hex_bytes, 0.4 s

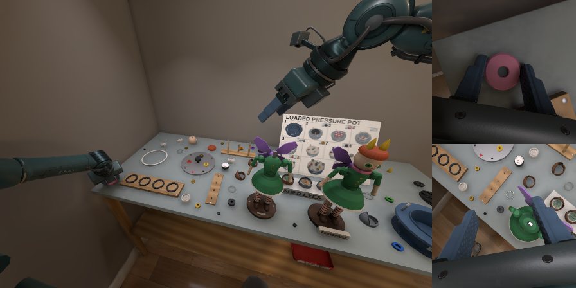R 147 134 355, -35 81 47, 80 0 60, 65. L -504 520 490, -35 86 36, 70 -2 72, 42. Base. Camera 1286, 0 54 84, 100 0 0

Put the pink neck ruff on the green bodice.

6739096CF75A8058FC6878368336E17F380982BB61800800800
